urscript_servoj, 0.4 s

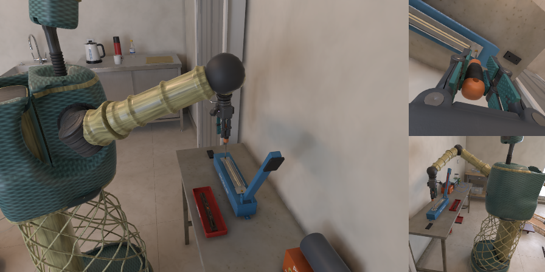R joints 123 35 51 110 -70 -65 66, 698 -130 245, 1 0 -100, 8 100 0, 31. Torso joints 695. Base. Camera 15 -1159 884, 43 77 -47, 87 -49 0
servoj([2.1476, 0.6179, 0.8940, 1.9216, -1.2192, -1.1371, 1.1513])
rq_move(185)
set_torso([0.695])
set_base([0.000, 0.000, 0.0000])

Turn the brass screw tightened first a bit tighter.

servoj([2.1610, 0.5983, 0.8678, 1.9176, -1.1952, -1.1162, 1.3825])
rq_move(255)
set_base([0.000, 0.000, -0.0005])
